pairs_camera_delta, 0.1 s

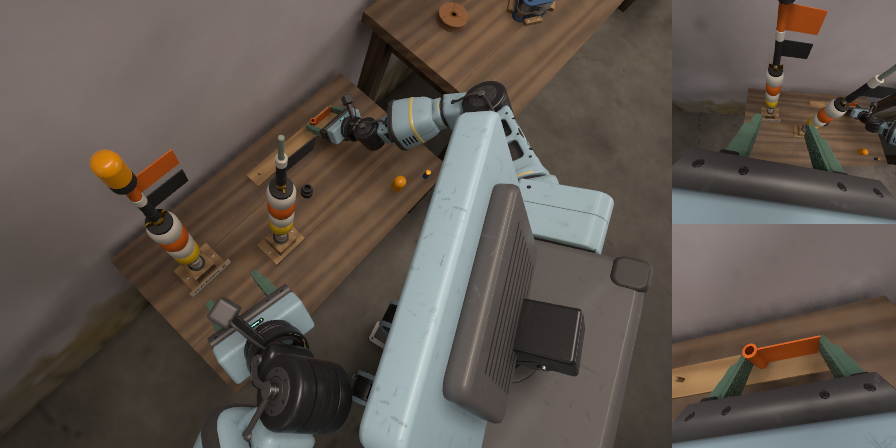R -45 -322 1224, -67 -38 64, 67 -67 31, 88. L -137 98 555, -51 -33 79, 79 -54 29, 60. Base. Camera 1698, 13 -31 -94

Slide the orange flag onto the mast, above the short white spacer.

R: position x=+4 y=-9 z=-41 rotation rx=+0.0 ry=+0.1 rz=+0.0 grip=-4 | L: position x=+0 y=+0 z=+0 | base forward=+0 left=+0 turn_left=+0.0
